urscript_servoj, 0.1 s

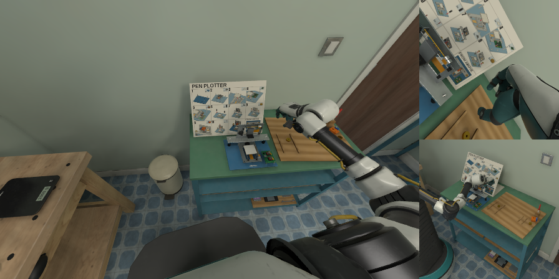R joints 1 65 105 44 -48 8, 503 -508 175, 24 -22 -95, 97 16 21, 25, tips 15 19 124, 15 74 125, 6 44 74, -10 40 66, -21 39 59. Torso joints 358. Base. Head -15 48. Camera 80 -26 655, 62 -17 -76, -26 -97 0
servoj([0.0128, 1.1260, 1.8341, 0.7750, -0.8408, 0.1364])
rq_move(189)
set_thumb([0.015, 0.019, 0.124])
set_index([0.015, 0.074, 0.125])
set_middle([0.006, 0.044, 0.074])
set_ring([-0.010, 0.040, 0.066])
set_little([-0.021, 0.039, 0.059])
set_torso([0.358])
set_base([0.000, 0.000, 0.0000])
set_head([-0.2604, 0.8370])

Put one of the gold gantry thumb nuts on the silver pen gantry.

servoj([0.1239, 1.1810, 1.6374, 1.0988, -0.8928, -0.2576])
rq_move(202)
set_thumb([0.015, 0.023, 0.123])
set_index([0.015, 0.070, 0.124])
set_little([-0.020, 0.039, 0.059])
set_base([0.000, 0.000, -0.0003])
